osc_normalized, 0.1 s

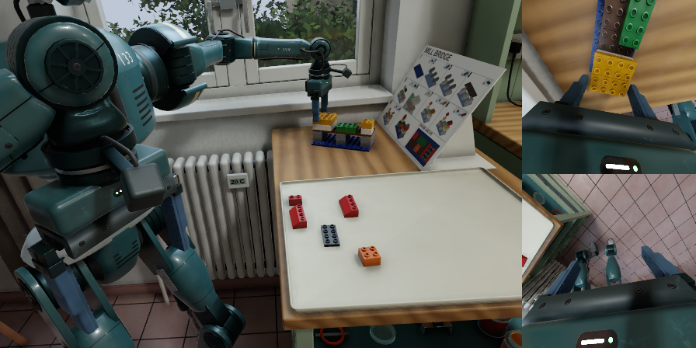R 376 -178 1076, 0 0 -100, 0 -100 0, 110. L 203 694 945, 1 -1 -100, 7 -100 1, 71. Base. Camera 636 -314 1315, -50 73 -47, 84 53 -9

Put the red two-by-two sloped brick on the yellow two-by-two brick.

[0.000, 0.000, 0.000, 0.000, 0.000, 0.000, -1.00, 0.011, -0.048, 0.056, -0.002, -0.001, -0.014, -0.30, 0.000, 0.000, 0.000]
